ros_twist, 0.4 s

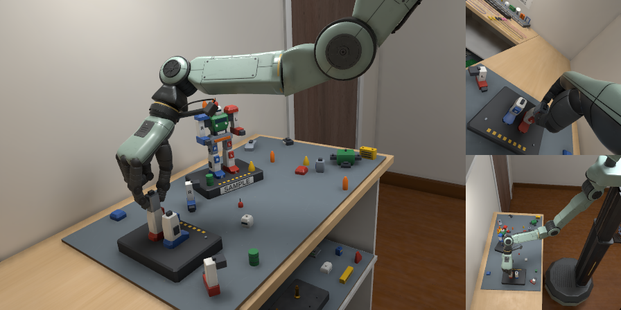R 620 303 127, 1 5 -100, 4 100 5, 8, tips 20 38 148, 21 76 149, 8 54 75, -14 52 68. Base. Camera 34 723 476, 60 -71 -36, -78 -62 -8

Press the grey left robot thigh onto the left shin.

twist: {linear: {x: 0.002, y: 0.002, z: 0.028}, angular: {x: 0.01, y: -0.01, z: 0.00}}
gripper: {position: 0.000}
thumb: {thumb_x: 0.000, thumb_y: 0.000, thumb_z: 0.000}
index: {index_x: 0.000, index_y: 0.000, index_z: 0.000}
middle: {middle_x: 0.000, middle_y: 0.000, middle_z: 0.000}
ring: {ring_x: 0.000, ring_y: 0.000, ring_z: 0.000}
cmd_vel: {linear: {x: 0.000, y: 0.000}, angular: {z: 0.000}}
